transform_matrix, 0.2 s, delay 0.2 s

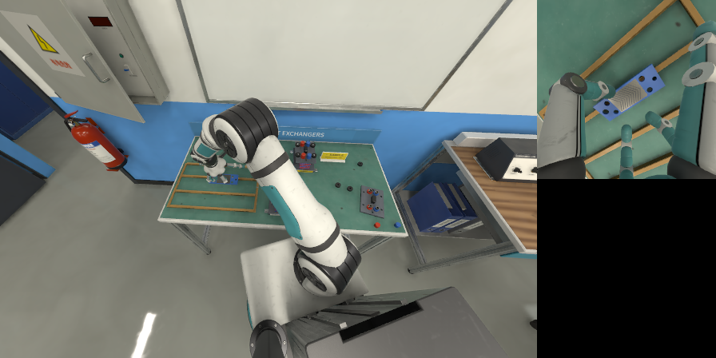R 624 249 84, 30 -14 -95, -88 34 -33, 61, tips 0 -38 140, 113 -36 129, 23 31 140, -23 32 141, -113 -36 129. Base. Camera 12 169 828, 56 -16 -82, -27 -96 0
matrix: -0.366 -0.882 0.296 0.624 -0.930 0.340 -0.137 0.249 0.020 -0.325 -0.945 0.084; gripper: 0.061; thumb: 0.000 -0.038 0.140; index: 0.113 -0.036 0.129; middle: 0.023 0.031 0.140; ring: -0.023 0.032 0.141; little: -0.113 -0.036 0.129
base: 0.000 0.000 0.000

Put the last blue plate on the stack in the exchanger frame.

matrix: -0.342 -0.888 0.308 0.627 -0.940 0.319 -0.124 0.251 0.012 -0.332 -0.943 0.046
